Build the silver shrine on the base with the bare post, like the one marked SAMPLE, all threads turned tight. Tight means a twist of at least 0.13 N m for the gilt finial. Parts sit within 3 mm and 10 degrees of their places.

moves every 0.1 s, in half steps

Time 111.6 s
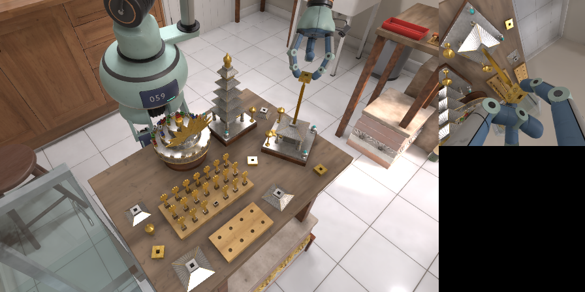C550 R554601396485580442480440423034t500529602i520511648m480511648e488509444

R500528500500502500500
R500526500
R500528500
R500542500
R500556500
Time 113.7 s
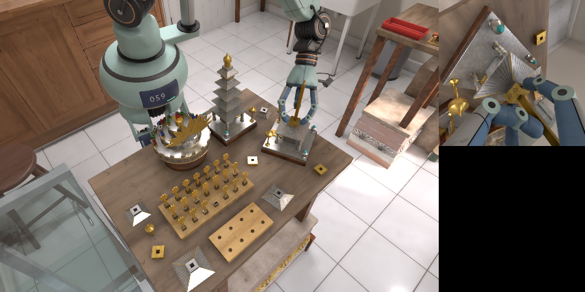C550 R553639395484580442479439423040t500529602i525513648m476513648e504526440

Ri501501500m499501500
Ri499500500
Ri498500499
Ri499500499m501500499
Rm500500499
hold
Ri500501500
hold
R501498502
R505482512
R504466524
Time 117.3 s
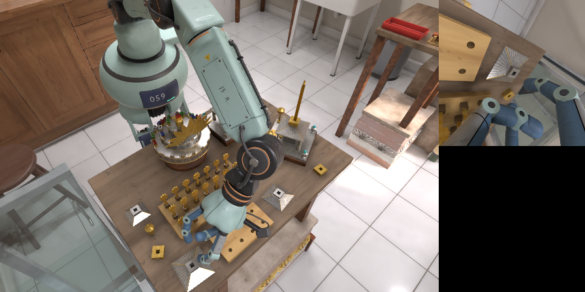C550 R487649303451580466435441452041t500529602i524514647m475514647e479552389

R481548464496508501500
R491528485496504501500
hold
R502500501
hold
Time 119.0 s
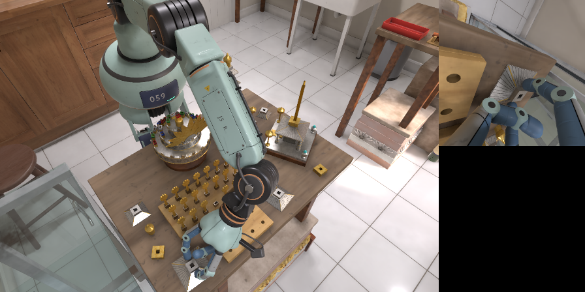C550 R486660300450580466434440455036t500529602i521512648m478512648e479565385

Ri493496499m507496499
Ri493496499m507496499
Ri495497499m506497499
Ri492496497m508496498
Ri490495496m509496497
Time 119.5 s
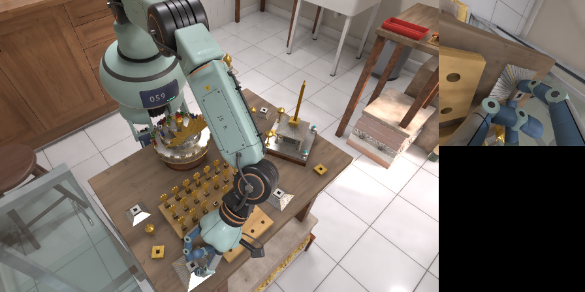C550 R486659300450580466434440455030t500529602i517509648m482509648e479565385

Ri489495495m511496496
Ri488496495m512497495
Ri487497495m513498495
Ri486499495m514499495
R500500500
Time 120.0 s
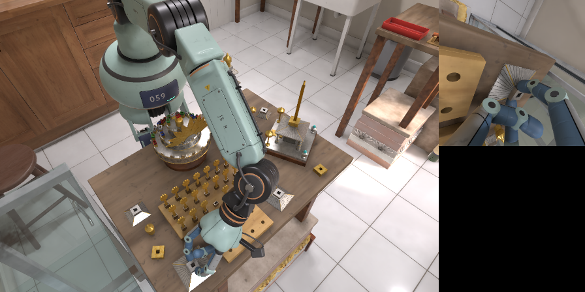C550 R486659300450580466434440455028t500529602i517508648m483509648e479565385

R501482502
R507460506502498499500
R521444524502496499500
R538434543500492500500
R551432559500490500500
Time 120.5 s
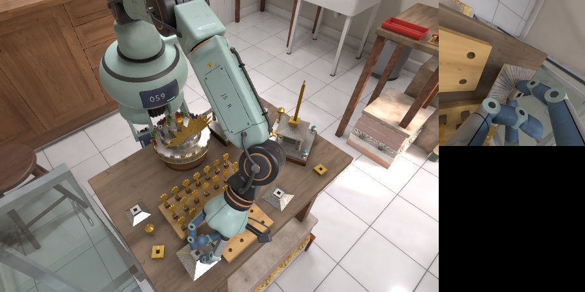C550 R491648305452580465435441453028t500529602i516508648m483509648e480553389

R557436567501490498500
R556442569502490499500
R558442571502490499500
R555446573502490499500
R555446574502488499500
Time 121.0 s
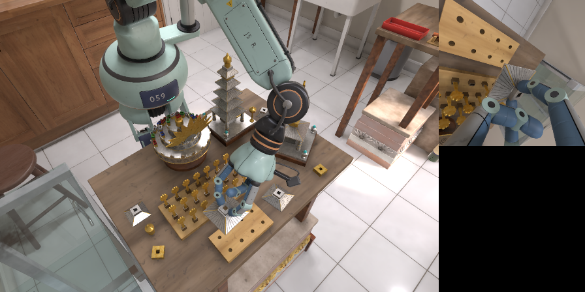C550 R506632324457581460439442446028t500529602i516508648m483509648e484534403

R554446576500488500500
R554448576500488500500
R555448574502488501500
R554448576502490501500
R554450578502490501500
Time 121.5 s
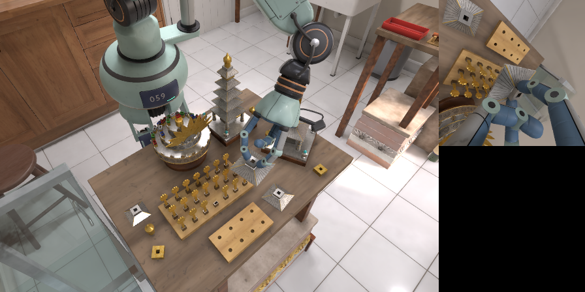C550 R521617345462581456446442439028t500529602i516508648m483509648e486521417

R554450578500488500500
R554452578500488500500
R555452581500488500500
R553456580500488500500
R555458583500488500500
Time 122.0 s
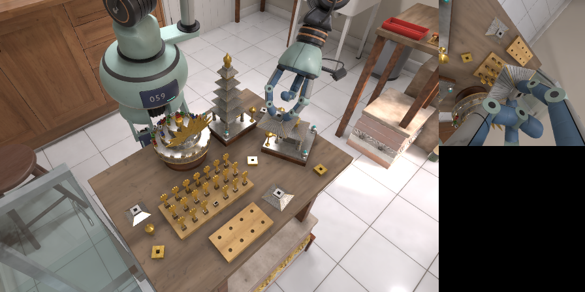C550 R536604368468581451454442433028t500529602i516508648m483509648e487513431

R555462583499488502500
R555466583499488502500
R549474579499490502500
R547480574499490502500
R540492560499492502500
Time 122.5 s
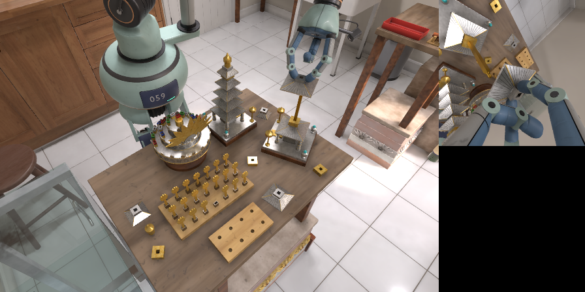C550 R550596390472580447462440429028t500529602i516508648m483509648e490511441

R529502545500494500500
R516504525
hold
hold
hold
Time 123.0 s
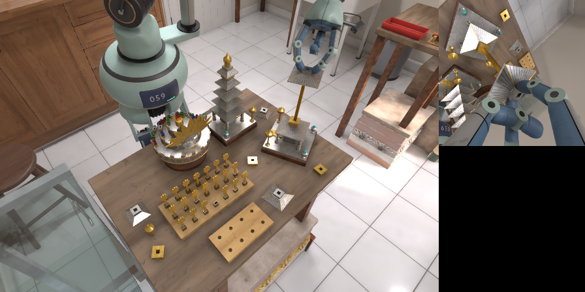C550 R554596396474580446464440428028t500529602i516508648m483509648e492512444

R501508498500504500500
R501518498499506502500
R501524498499504502500
R502526499
R500524500
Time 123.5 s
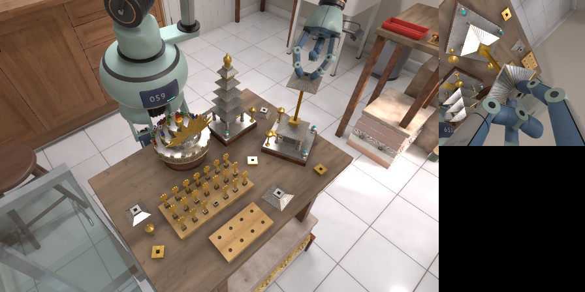C550 R555601396472580447463440429028t500529602i516508648m483509648e495515443

R500526500
R500534500
R500544500
R498556499
R500562500
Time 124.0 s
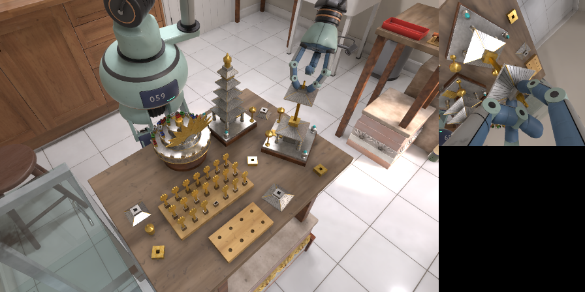C550 R554611396471580447463440429028t500529602i516508648m483509648e498519442

R500564500
R500566500
R500564500
R500558500
R499546502
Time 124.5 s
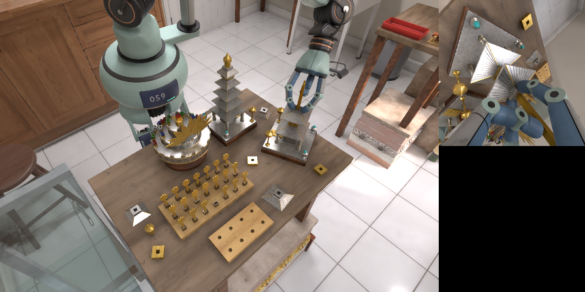C550 R555629395471580447463440430028t500529602i516508648m483509648e504527441

R498530501
R500514500
hold
hold
Ri506503500m494503500
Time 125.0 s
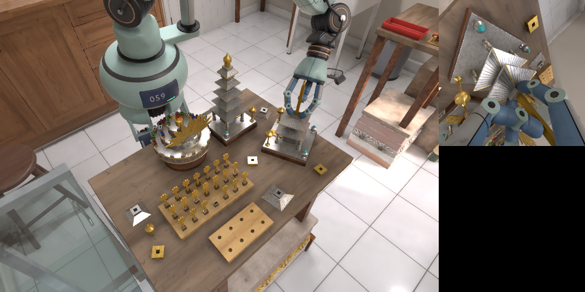C550 R555633396472580447463440430028t500529602i516509648m483509648e506529440

Ri505503499m495503499
Ri505503499m495503499
Ri506503499m494503499
Ri506504500m495503500
hold
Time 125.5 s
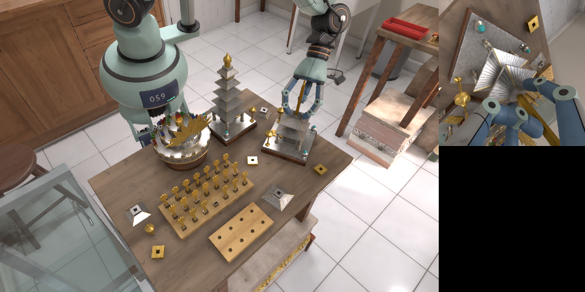C550 R555633396472580447463440429041t500529602i525514647m475514647e506529440

hold
Rm499501500
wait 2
R505482512t500488519i496498500m504498500
R515466523500502500500t500454541i500500499m500500499
R530462520501508496500t500445540i501500500
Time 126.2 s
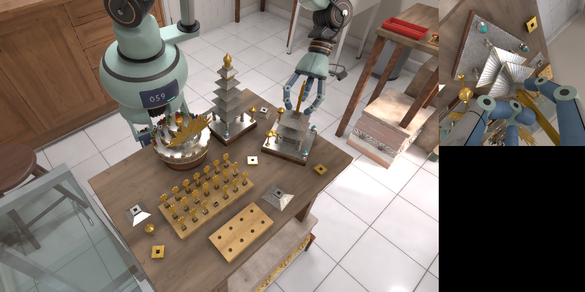C550 R555630397472580447462440430037t500523614i525514647m475514647e505527442

R546468506504514491500t500462522i502501500
R557482482509520488500t500480506m499501500
R560496460512528485500
R549506441513530483500
R531510432513530483500t500497501
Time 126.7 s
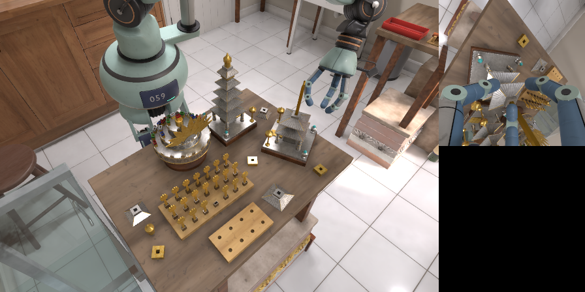C550 R570626392471587461441452435043t500472646i526515647m474515646e510537437

R507512427513532483500
R486514428511532480500
R464516434511530480500
R446518444511530482500
R431524455509532482500
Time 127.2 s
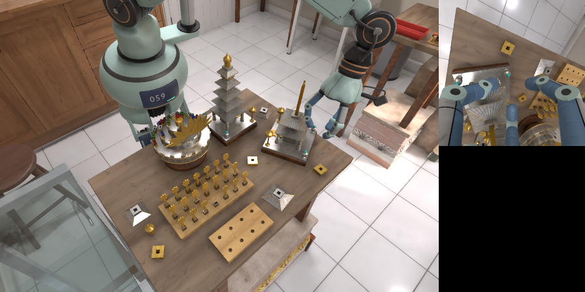C550 R565630374478595479418470452044t500470647i526515647m474515646e505540423

R422526465509532480500
R415528477509532480500
R412532489509532482500
R411538499509532482500
R414544506509532482500
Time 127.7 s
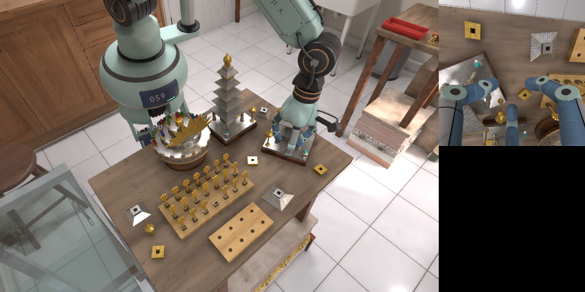C550 R542639369492599492403490478044t500470647i526515647m474515646e490527415

R420550514510532484500
R426554520510532486500
R445552519507524489500
R465548514504514493500
R486528507503506497500
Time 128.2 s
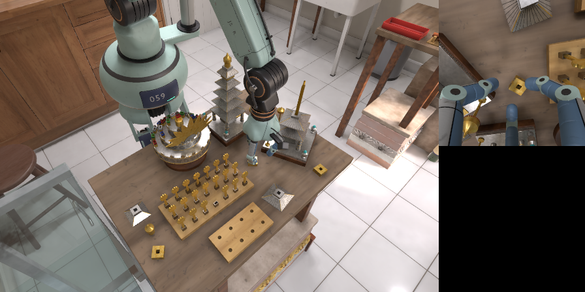C550 R526653373503600500400503502044t500470647i526515647m474515646e483524411

R498510501
R500502500500500500500
hold
Rt500490500
Rt500486502
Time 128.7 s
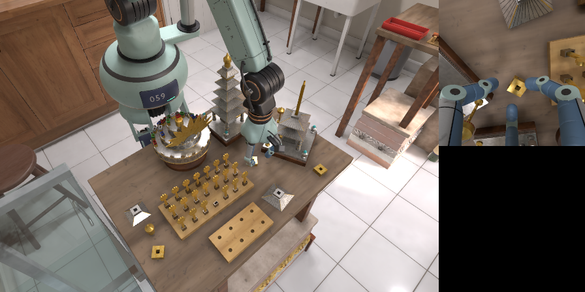C550 R525654374503600500400503503045t500468647i526515647m474515646e483524410

Rt500486501
Rt500486500
Rt500486500
Rt500486499
Rt500486499
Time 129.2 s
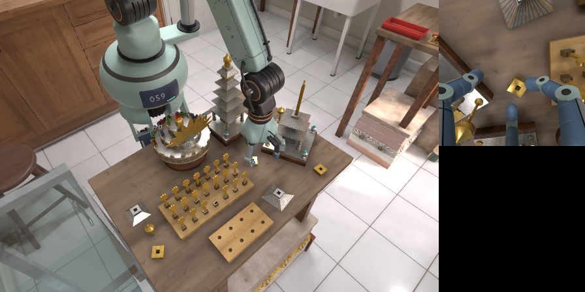C550 R525654374503600500400503503060t500446648i526515647m474515646e483524410

Rt500489499
Rt500492499
Rt500494500
hold
hold
hold
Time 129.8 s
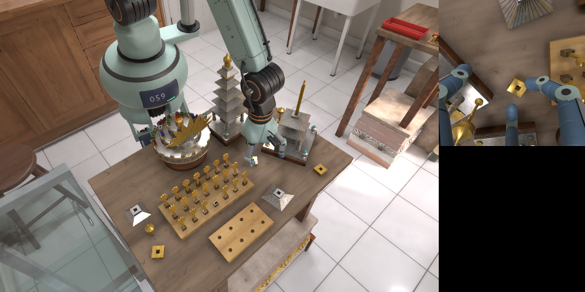C550 R525654374503600500400503503070t500430647i526515647m474515646e483524410

R502512501
R502526501
R502530501
R500526500501502498500
R500514500
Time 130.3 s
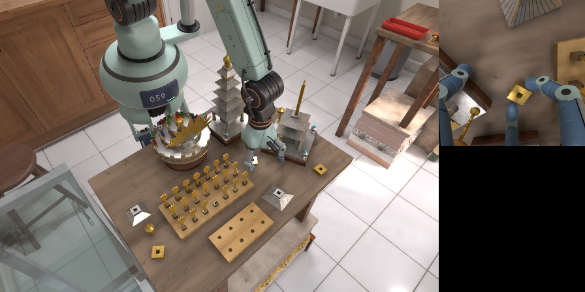C550 R526660374504600501400504504070t500430647i526515647m474515646e485528408

hold
hold
Ri496498501m504498501
hold
Ri495498501m504497501
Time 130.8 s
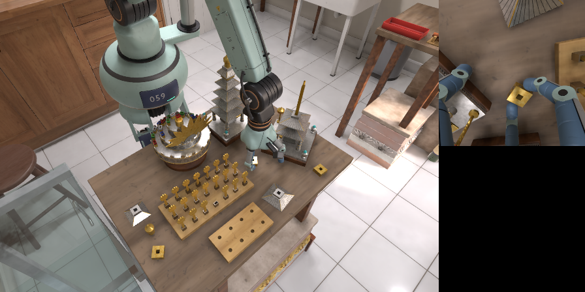C550 R526660374504600501400504504066t500430647i523513648m477514647e485528408

Ri494497500m505497500
Ri494496499m506496499
Ri495497499
Ri492496497m507497498
Ri490497497m508498498
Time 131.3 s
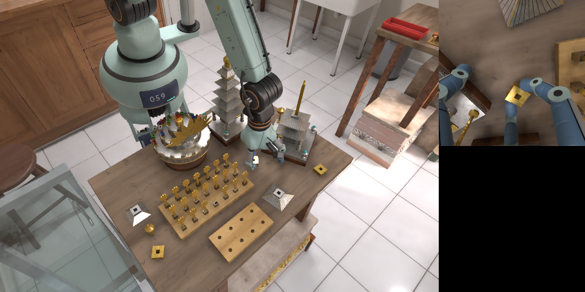C550 R526660374504600501400504504060t500430647i520510648m480510647e485528408

Ri489497496m509499498
Ri488499496m511500497
Ri488500496m513501496
Ri487501496
R500498500
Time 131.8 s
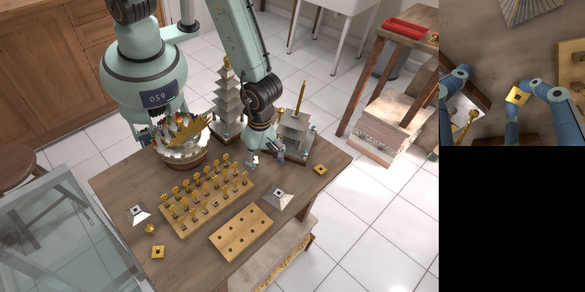C550 R526660374504600501400504504060t500430647i519510648m480511648e485528408

R500480500
R502460499500496500500
R513436497500488500500
R524420496499482502500
R532410496499474502500
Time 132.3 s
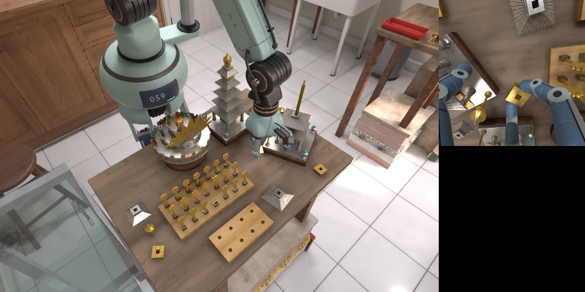C550 R529645373504600500400504494060t500430647i519511648m480512648e482521412

R540408496500468500500
R544410499502464501500
R544418505502464501500
R543424511502464501500
R540428515499464502500
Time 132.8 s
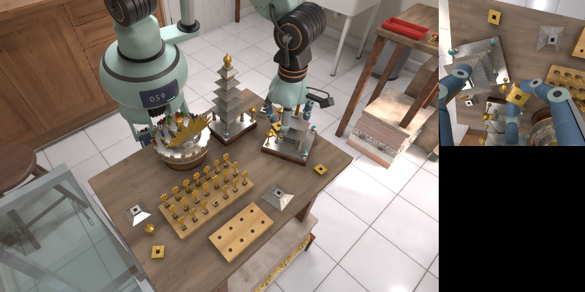C550 R541622375503600502408504460060t500430647i519511648m480512648e480515419

R536432520499464502500
R533438523502466501500
R531442525502466499500
R527444530501464498500
R522450533500464500500
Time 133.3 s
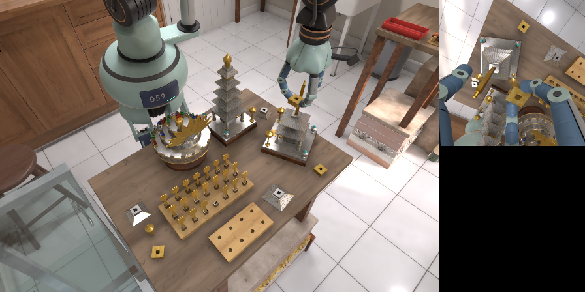C550 R549605382502600503427504432060t500430647i519511648m480512648e481511425

R519454536500464500500
R518462540500466500500
R519470544501466498500
R518482542501468498500
R513496537502474499500
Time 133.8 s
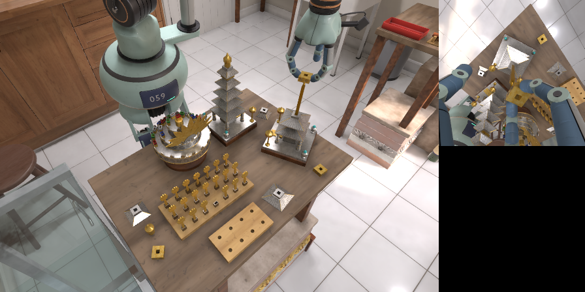C550 R554597393502600503452504412060t500430647i519511648m480512648e480508431

R509502521502486501500
R502500507500496500500
R500500500
hold
R501502498
R501510498501504502500
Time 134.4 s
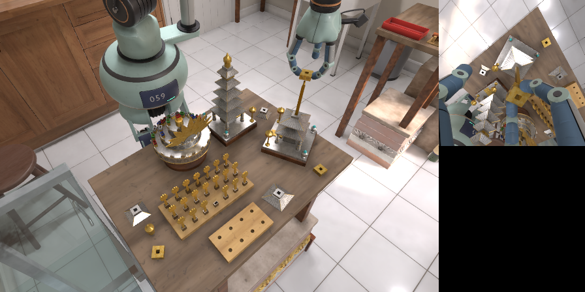C550 R554597395502600504456504411060t500430647i519511648m480512648e480508432

R501518498503506503500
R501524498
R501524498
R500524500
R500526500
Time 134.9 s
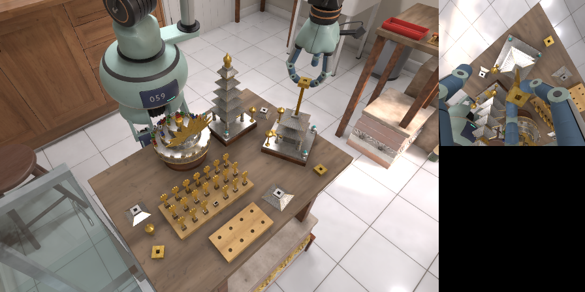C550 R554603395501600505453505412060t500430647i519511648m480512648e483510430

R500534500495500503500
R499540502490500506500
R501540504481500509500
R503536505472500513500
R503536505467500516500
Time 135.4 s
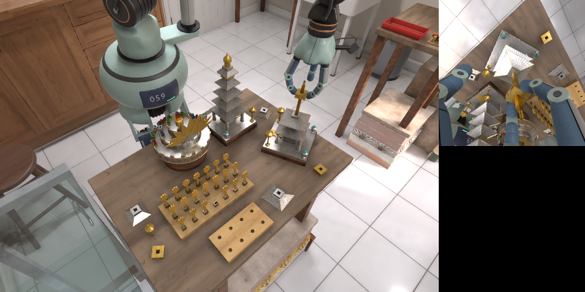C550 R554613395494599491453489412060t500430647i519511648m480512648e487513432

R501536504467500516500
R501536502467500516500
R503536503469500515500
R501544502477500510500
R499548502486500507500
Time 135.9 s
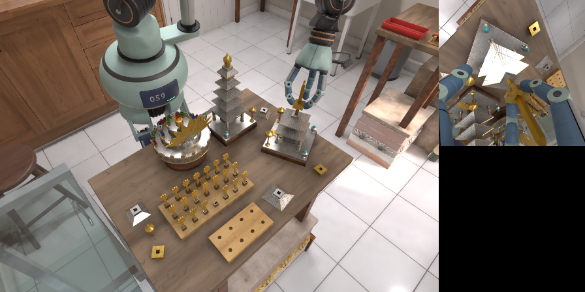C550 R555622395481592466456461419060t500430647i519511648m480512648e497519436

R500542500
R500528500
R498514499
hold
R500502500
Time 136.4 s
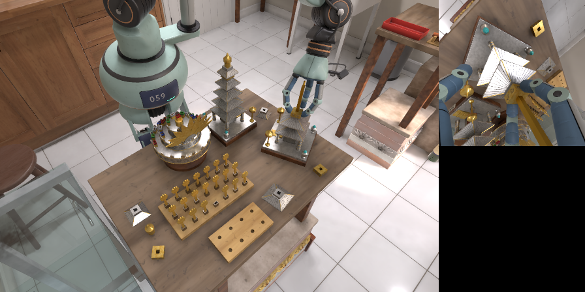C550 R555630395479590462457457421061t500430647i519511648m480512648e500523436

hold
Ri505503500m496502500
Ri504502499m495503500
Ri504502499
Ri505503500m496502500
Ri503501500m499500499
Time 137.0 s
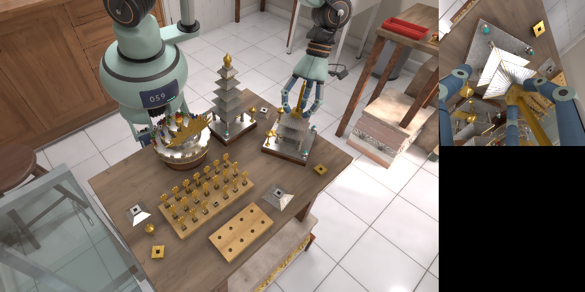C550 R554630395479590462457457421069t500430647i524514647m475515648e500523436

hold
Rm501499499
Ri499500500
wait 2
R504480509
R509460515500498500500
R502452507506490502500
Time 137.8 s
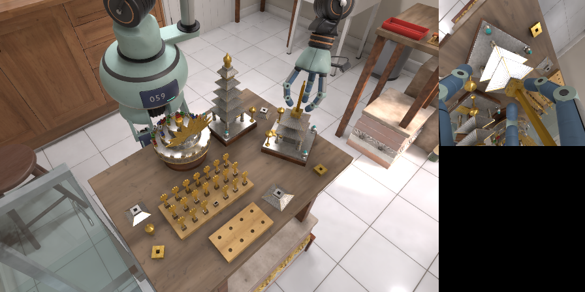C550 R556625397480590462458457420068t500430647i524514647m476514647e499521438

R491460494513484506500
R479470476519476505500
R472482466523472506500
R468488465523470506500
R467492462522470504500
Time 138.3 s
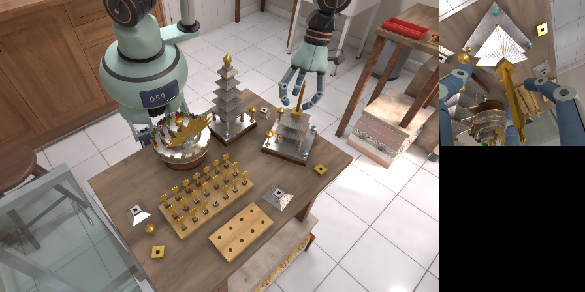C550 R549618390483595475482472406068t500430647i524514647m476514647e491515433

R465496462522470502500
R468498458522468502500
R475502452523468500500
R482508443521468499500
R485514438519468499500
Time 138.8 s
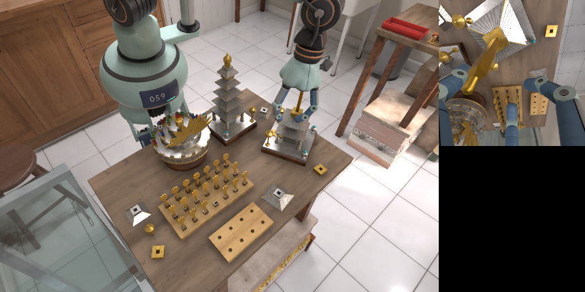C550 R543619379488599490508491401068t500430647i524514647m476514647e485515425

R490520435517468498500
R493530434515466498500
R492538438514464495500
R491544442512462495500
R488550443507462496500
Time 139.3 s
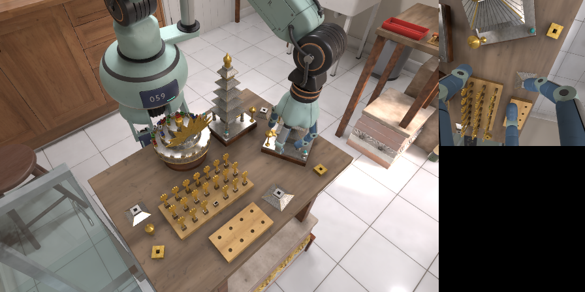C550 R540627362492600501540504408068t500430647i524514647m476514647e487526412

R487556447505464495500
R486560451503464495500
R485564455503462495500
R485568457502464494500
R488564468502472494500
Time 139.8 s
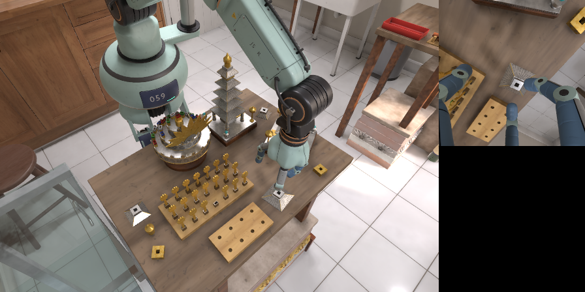C550 R536646347497600503571504430068t500430647i524514647m476514647e487539402

R491554479501482496500
R496530491499492498500
R499510498498498499500
hold
hold
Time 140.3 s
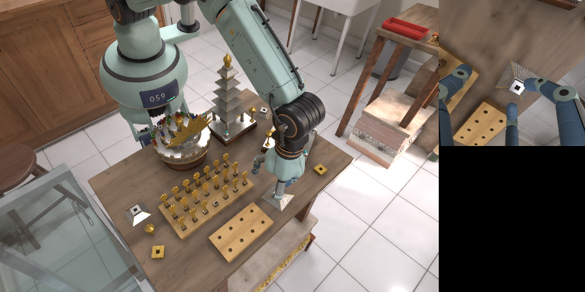C550 R536652345498600503575503434068t500430647i524514647m476514647e487544399

Rt500515502
hold
Rt500515501
Rt500515500
Rt500514500
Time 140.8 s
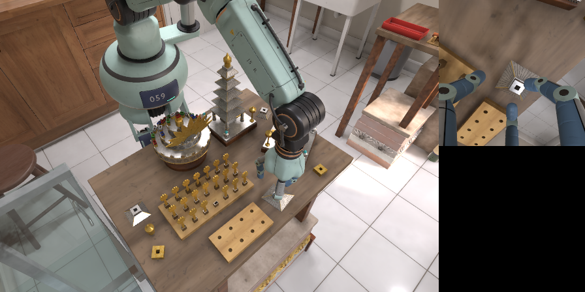C550 R536652345498600503575503434055t500449649i524514647m476514647e487544399

Rt500512499
Rt500507498
Rt500504498
Rt500502499
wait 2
R499512502
